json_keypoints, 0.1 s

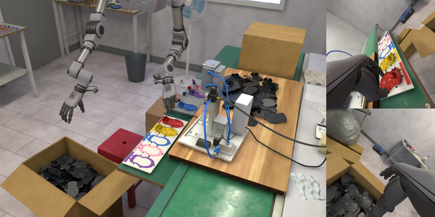R 642 -77 51, -1 -11 -99, 100 -9 0, 96, tips 15 -12 123, 26 105 124, 5 106 125, -16 106 122, -40 102 103. L 373 377 79, 1 36 -93, -96 -26 -10, 18, tips 15 -23 124, 22 -69 126, 5 -44 74, -11 -40 66, -27 -38 60. Base. Camera 1657 929 963, -77 -36 -53, -44 90 2
{"right": {"points": [642.4, -63.9, 170.6, 583.9, -71.3, 51.1, 699.4, -81.8, 51.4], "thumb": [15.0, -12.0, 123.1], "index": [25.9, 105.4, 124.4], "middle": [5.0, 106.3, 125.3], "ring": [-16.1, 106.2, 121.7], "little": [-39.7, 102.0, 103.2]}, "left": {"points": [372.4, 334.2, 191.3, 354.6, 372.5, 77.3, 391.6, 382.3, 81.4], "thumb": [15.4, -23.2, 124.1], "index": [22.5, -69.5, 126.1], "middle": [5.0, -43.8, 73.8], "ring": [-11.3, -40.0, 65.8], "little": [-27.1, -37.7, 59.6]}, "base": [0.0, 0.0, 0.000]}

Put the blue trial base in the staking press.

{"right": {"points": [641.7, -63.8, 170.2, 583.1, -71.3, 50.7, 698.7, -81.8, 51.1]}, "left": {"points": [319.8, 336.8, 196.5, 301.4, 374.9, 82.5, 338.4, 384.0, 86.1], "thumb": [15.3, -23.5, 124.1], "index": [22.6, -69.5, 126.0], "middle": [5.0, -43.1, 73.4], "ring": [-11.5, -40.5, 65.7], "little": [-27.1, -37.7, 59.7]}, "base": [-0.2, 0.0, 0.000]}
